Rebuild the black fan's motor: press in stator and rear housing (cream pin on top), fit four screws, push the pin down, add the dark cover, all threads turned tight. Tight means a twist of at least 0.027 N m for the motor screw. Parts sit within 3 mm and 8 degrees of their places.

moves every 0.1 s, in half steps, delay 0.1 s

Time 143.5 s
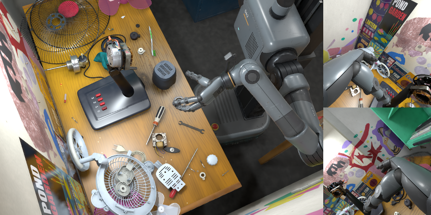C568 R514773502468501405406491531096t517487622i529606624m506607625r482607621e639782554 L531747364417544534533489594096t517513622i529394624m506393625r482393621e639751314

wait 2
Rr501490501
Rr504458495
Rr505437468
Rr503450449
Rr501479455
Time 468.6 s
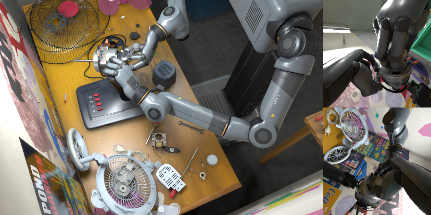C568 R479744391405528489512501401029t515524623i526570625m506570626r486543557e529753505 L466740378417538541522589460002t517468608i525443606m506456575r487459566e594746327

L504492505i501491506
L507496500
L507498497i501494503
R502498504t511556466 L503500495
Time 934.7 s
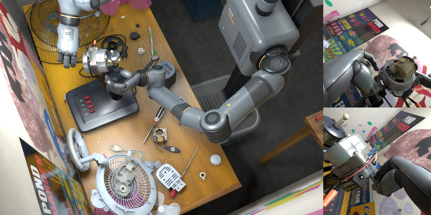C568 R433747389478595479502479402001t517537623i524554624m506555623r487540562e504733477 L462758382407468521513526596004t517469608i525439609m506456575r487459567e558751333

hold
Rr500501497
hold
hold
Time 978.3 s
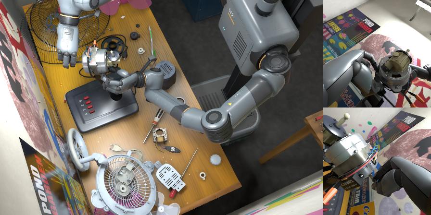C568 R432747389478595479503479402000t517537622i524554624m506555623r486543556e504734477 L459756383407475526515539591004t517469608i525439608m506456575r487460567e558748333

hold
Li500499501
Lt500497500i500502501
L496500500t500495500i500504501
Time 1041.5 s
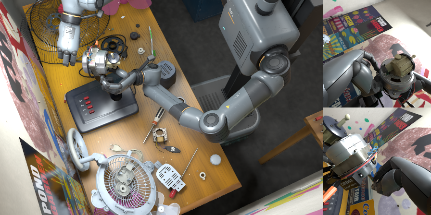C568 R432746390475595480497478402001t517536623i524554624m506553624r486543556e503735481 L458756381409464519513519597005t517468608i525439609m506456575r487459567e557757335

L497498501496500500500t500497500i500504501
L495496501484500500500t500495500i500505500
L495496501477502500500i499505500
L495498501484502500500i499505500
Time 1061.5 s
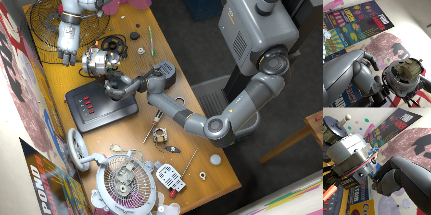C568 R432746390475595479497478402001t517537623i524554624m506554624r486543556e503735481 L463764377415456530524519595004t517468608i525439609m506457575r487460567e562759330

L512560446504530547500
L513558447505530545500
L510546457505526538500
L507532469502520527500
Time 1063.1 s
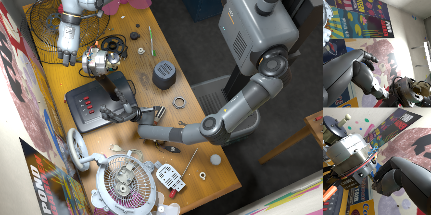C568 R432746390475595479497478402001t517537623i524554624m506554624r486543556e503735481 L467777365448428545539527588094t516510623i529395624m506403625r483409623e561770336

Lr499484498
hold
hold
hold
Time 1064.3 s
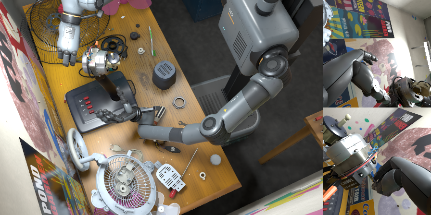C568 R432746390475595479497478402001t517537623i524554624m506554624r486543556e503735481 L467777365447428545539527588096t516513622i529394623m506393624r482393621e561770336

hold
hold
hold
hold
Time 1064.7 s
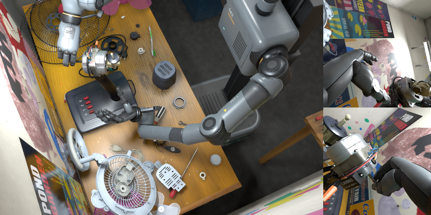C568 R432746390475595479497478402001t517537623i524554624m506554624r486543556e503735481 L467777365447428545539527588096t516513622i529394623m506393624r482393621e561770336

hold
hold
hold
hold
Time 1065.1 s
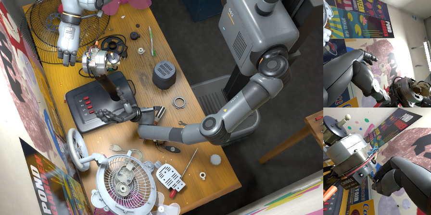C568 R432746390475595479497478402001t517537623i524554624m506554624r486543556e503735481 L467777365447428545539527588096t516513622i529394623m506393624r482393621e561770336

hold
hold
hold
hold
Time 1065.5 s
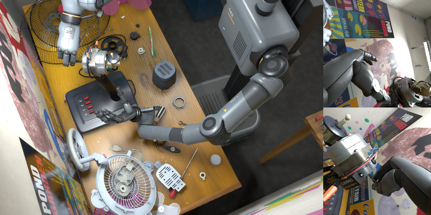C568 R432746390475595479497478402001t517537623i524554624m506554624r486543556e503735481 L467777365447428545539527588096t516513622i529394623m506393624r482393621e561770336

hold
hold
hold
hold
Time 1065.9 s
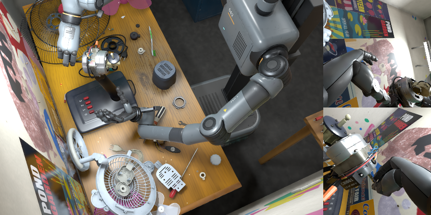C568 R432746390475595479497478402001t517537623i524554624m506554624r486543556e503735481 L467777365447428545539527588096t516513622i529394623m506393624r482393621e561770336

hold
hold
hold
hold
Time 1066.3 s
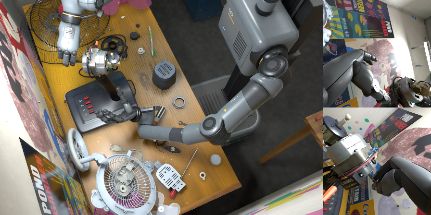C568 R432746390475595479497478402001t517537623i524554624m506554624r486543556e503735481 L467777365447428545539527588096t516513622i529394623m506393624r482393621e561770336

hold
hold
hold
hold
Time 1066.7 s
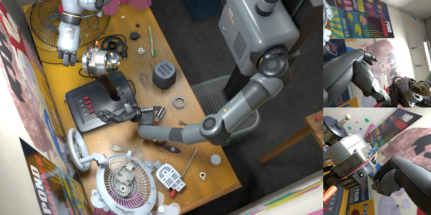C568 R432746390475595479497478402001t517537623i524554624m506554624r486543556e503735481 L467777365447428545539527588096t516513622i529394623m506393624r482393621e561770336

hold
hold
L502506501505508489500t500493502i500504502m500503501r500502500
L502512504509516477500t500486502i499513502m500508500r501507500
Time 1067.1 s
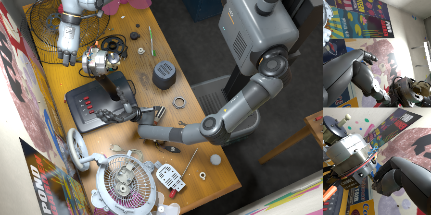C568 R432746390475595479497478402001t517537623i524554624m506554624r486543556e503735481 L467777365446429545542524588096t516511622i529395623m506394624r482394621e562769335

L506518501516526465500t500483501i498516501m500512500r501512500
L511522502520534456500t500487500m500512500r501511500
L518522501522536452500t500489500i499509499m500512500r501511500e545442445
L523522500523536451500i499511500m500512500r501511500
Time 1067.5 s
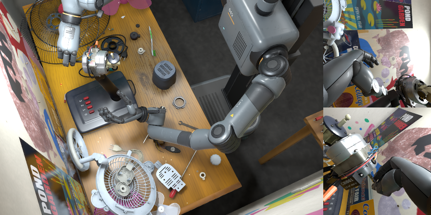C568 R432746390475595479497478402001t517537623i524554624m506554624r486543556e503735481 L469782365437440549563496577066t516493623i527412625m506409625r483408621e569761325

L527524498524534449500t500492500i499507500m500512500r501511500
L531524495525530447500i499505500m500505500r501511500
L532522494525528447500i500504500m500505500r500505500
L535522493523526446500t500501500i500501500m500501500r500504500
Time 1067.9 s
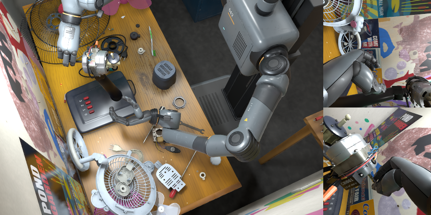C568 R432746390475595479497478402001t517537623i524554624m506554624r486543556e503735481 L475788365428457555570456557049t517486623i526421625m506419625r485421621e582747315

L539522493521522442500t501494500i500504500m500503500e563430477
L541524494519520439500t500499500i500501500e560434485
L541522494516518439500t501493500i500504500m500503500e560446490
L543524495514514438500t500501500i500499500m500501500e555462494
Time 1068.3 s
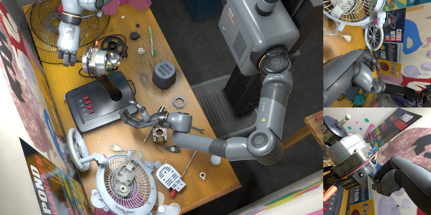C568 R432746390475595479497478402001t517537623i524554624m506554624r486543556e503735481 L483794364423482561549422539043t517483624i526424625m506422625r485422621e595735311

L542524493510508438500i500499500e556488489
L544524494505506438500e545502495
L546524498502504436500e521488501
L546526502498498433500
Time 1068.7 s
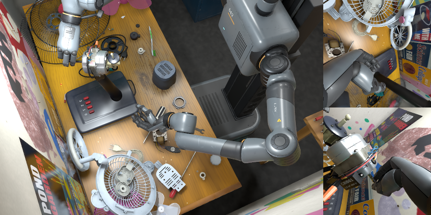C568 R432746390475595480497478402001t517537623i524554624m506554624r486543556e503735481 L493800362425515564510406533044t517484624i526423625m506423625r485422621e604731310

L544528505493494435500
L542530507487492436500
L543534510485488437500
L541536513479486438500
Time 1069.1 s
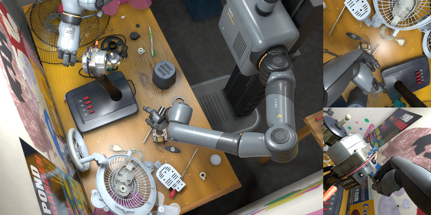C568 R432746390475595479497478402001t517537623i524554624m506554624r486543556e503735481 L504808363437553556464415539045t517484624i526423625m506423625r485422621e597726312

L537538520473484441500
L536540526469482444500
L533544534465480446500
L527548540463480449500
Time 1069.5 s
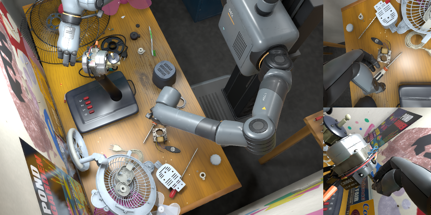C568 R432746390475595479497478402001t517537623i524554624m506554624r486543556e503735481 L513817367460585533429448547045t517484624i526423625m506423625r485422621e578725320

L519542537467482461500
L514534532474486473500
L507520519486492484500
hold
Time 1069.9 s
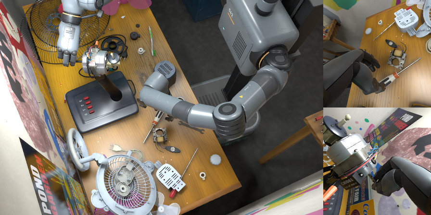C568 R432746390475595479497478402001t517537623i524554624m506554624r486543556e503735481 L517825372478597512415474546045t517484624i526423625m506423625r485422621e561728331

hold
hold
hold
hold
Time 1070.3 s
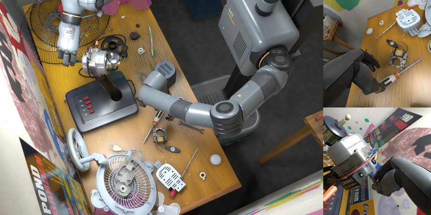C568 R432746390475595479497478402001t517537623i524554624m506554624r486543556e503735481 L517825372478597512415474546045t517484624i526423625m506423625r485422621e561728331

hold
hold
Rt504530486i499489495 L499502502498500499500t500499500m500501500r500501500
L497512505497500493500t500497500i500501500r500502500e483502516
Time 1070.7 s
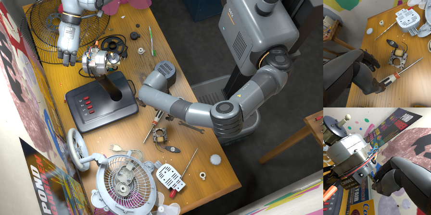C568 R432746390475595479497478402001t517537623i524554624m506554624r486543556e503735481 L517825373478597512415475546045t517484624i526423625m506423625r485423621e561728331

L492524509495500490500t501489498i500506499m500503499
L484538514492500483500t500497500i500501500m500501500
L484548518489500479500t500490498i500506499m500504499
L486544515490500485500t499505501i500499501m500500501
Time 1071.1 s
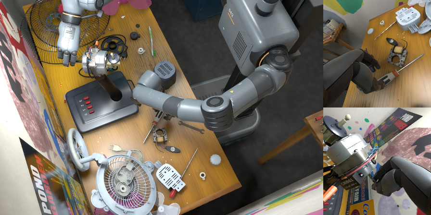C568 R432746390475595479497478402001t517537623i524554624m506554624r486543556e503735481 L515833375490599506413488547034t517476623i526426624m506426624r485424621e552734340

L493534508495500492500
L496526502
L499524502t500502500i500499500
L499522502
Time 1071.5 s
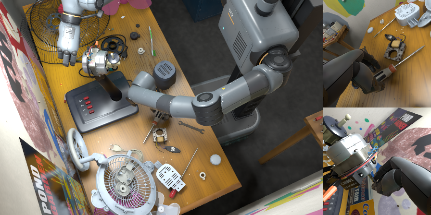C568 R432746390475595479497478402001t517537623i524554624m506554624r486543556e503735481 L514839376493600504412492548040t516481624i526425625m506425625r485424621e549740344

L500522500
L500514500
hold
hold
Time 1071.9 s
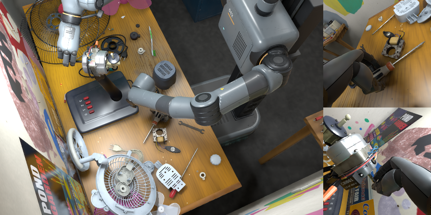C568 R432746390475595479497478402001t517537623i524554624m506554624r486543556e503735481 L514842376493600504412492548040t516481623i526425625m506425625r485424621e549742345

Lt500496501i500505500m500505500r500505500
Lt500495501i499506500m500506500r501506500
Lt500495500i499506500m500506500r501506500
L500500500t500494500i499506500m500506500r501506500
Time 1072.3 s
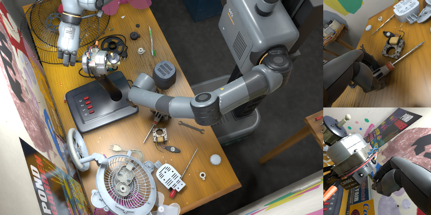C568 R432746390475595479497478402001t517537623i524554624m506554624r486543556e503735481 L514842376493600504413492548030t517477624i526430625m506431625r485430621e549742345

Lt500494500i499506500m500506500r501506500
Lt500497499i500502499m500502499r501507500
Lt502480494i499510497m500505498r500503499
Lt504464485i499518493m500509496r500506498
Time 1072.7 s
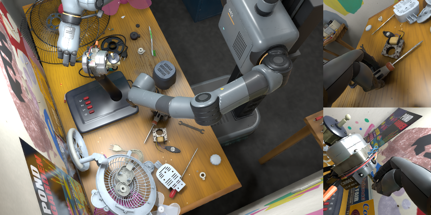C568 R432746390475595479497478402001t517537623i524554624m506554624r486543556e503735481 L514842377493600504413492548024t517475624i525434624m506435625r486435622e548742345

Lt506456479i498523491m500512495r501507498
Lt506458480
Lt506458480i498525491m500513495r501507498
Lr501508497
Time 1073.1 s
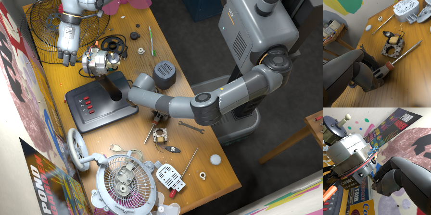C568 R432746390475595479497478402001t517537623i524554624m506554624r486543556e503735481 L513843377493600504413492548022t517473623i525435624m506435624r486435622e548742345

Lt506458479
Li498524490r500507498
hold
hold
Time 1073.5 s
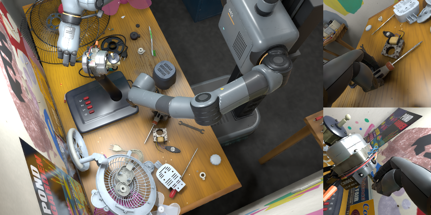C568 R432746390475595479497478402001t517537623i524554624m506554624r486543556e503735481 L514842377493600504413492548021t517473624i525435625m506436624r486436621e548742345

L499488502
L496474502
L495456504
L497444505
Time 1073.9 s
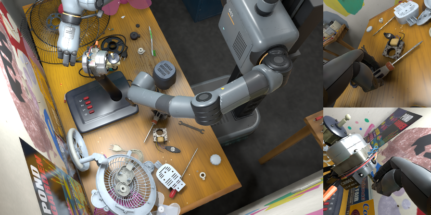C568 R432746390475595479497478402001t517537623i524554624m506554624r486543556e503735481 L513837377493600504413492548021t517473624i525435625m506436624r486436621e549739344

L498432503
L499434502
L500458500
L502486501
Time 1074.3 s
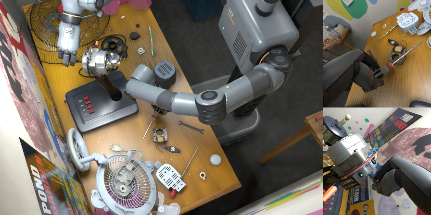C568 R432746390475595479497478402001t517537623i524554624m506554624r486543556e503735481 L512825377492600504413491548021t517473624i525435625m506436624r486436621e551732342

L500498500
hold
hold
hold
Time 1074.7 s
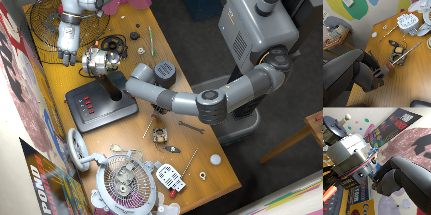C568 R432746390475595479497478402001t517537623i524554624m506554624r486543556e503735481 L512825377493600504413492548021t517473624i525435625m506436624r486436621e551732342

hold
hold
hold
hold
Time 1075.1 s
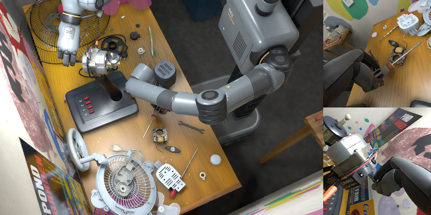C568 R432746390475595479497478402001t517537623i524554624m506554624r486543556e503735481 L512825377493600504412492548021t517473624i525435625m506436624r486436621e551732342

hold
hold
hold
hold
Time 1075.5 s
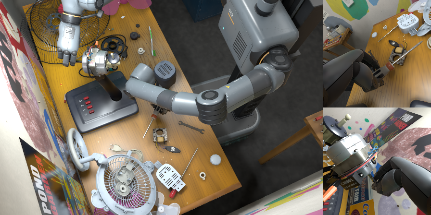C568 R432746390475595479497478402001t517537623i524554624m506554624r486543556e503735481 L512825377493600504412492548021t517473624i525435625m506436624r486436621e551732342

hold
hold
hold
hold
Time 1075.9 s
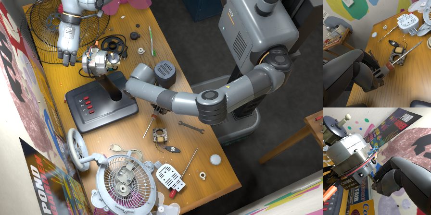C568 R432746390475595479497478402001t517537623i524554624m506554624r486543556e503735481 L512825377493600504412492548021t517473624i525435625m506436624r486436621e551732342

hold
hold
Lm500511496
hold
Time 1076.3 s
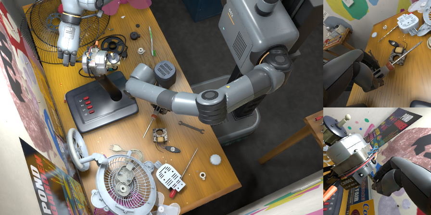C568 R432746390475595479497478402001t517537623i524554624m506554624r486543556e503735481 L512825377493600504412492548021t517473624i525435625m506436624r486436621e551732342

hold
hold
L500498500502502501500
L497486498510508506500
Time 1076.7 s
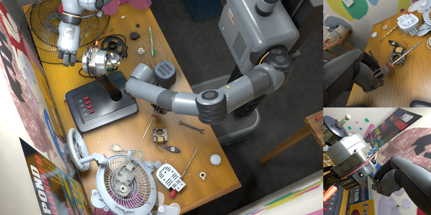C568 R432746390475595479497478402001t517537623i524554624m506554624r486543556e503735481 L512825378493600505413491548021t517473623i525435625m506435624r486436621e551732342

Rt503530486 L492472498523514512500
L493454496537520520500
L495440492547526526500
L500430488555528529500e596476423
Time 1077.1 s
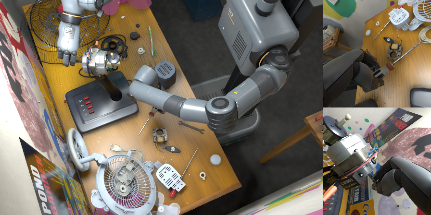C568 R432746390475595479497478402001t517537623i524554624m506554624r486543556e503735481 L510816378482593531423467554021t517473623i525435625m506435624r486436621e562727330

L506428487555530529500
L512426488555528529500
L516426489555528529500
L519424488555528529500
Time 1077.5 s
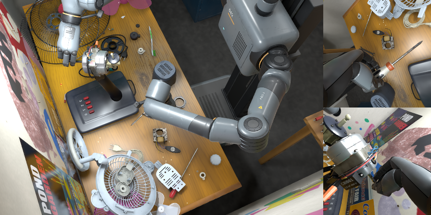C568 R432746390475595479497478402001t517537623i524554624m506554624r486543556e503735481 L512799377476567570445431547021t517473623i525435625m506435624r486436621e585726316

L521422489557528530500
L524420491557526530500
L526422492557526530500
L522422495556526532500
